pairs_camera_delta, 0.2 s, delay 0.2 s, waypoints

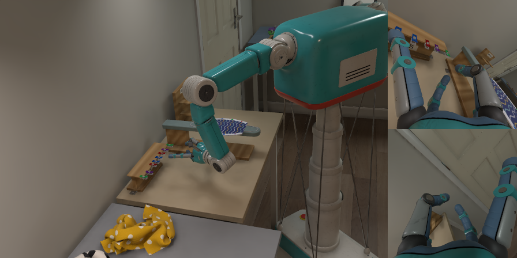R 430 -394 2191, -75 -16 64, 17 89 42, 18, tips 0 -16 123, 96 0 108, 0 16 123, -92 0 112. L -23 77 1693, -61 -19 76, -11 -94 -33, 18, tips 0 16 123, 95 0 110, 0 -16 123, -92 0 113. Base. Camera 988, -10 -87 -48

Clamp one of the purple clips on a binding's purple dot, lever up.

R: position x=-1 y=+0 z=+1 grip=+1 thumb thumb_x=+0 thumb_y=+0 thumb_z=+0 index index_x=+0 index_y=+0 index_z=+0 middle middle_x=+0 middle_y=+1 middle_z=+0 ring ring_x=-4 ring_y=+0 ring_z=-4 | L: position x=-49 y=+4 z=+24 rotation rx=-5.6 ry=-21.6 rz=-9.7 grip=+1 thumb thumb_x=+0 thumb_y=+0 thumb_z=+0 index index_x=+2 index_y=+0 index_z=-2 middle middle_x=+0 middle_y=+0 middle_z=+0 ring ring_x=-4 ring_y=+0 ring_z=-4 | base forward=+0 left=+0 turn_left=+0.0
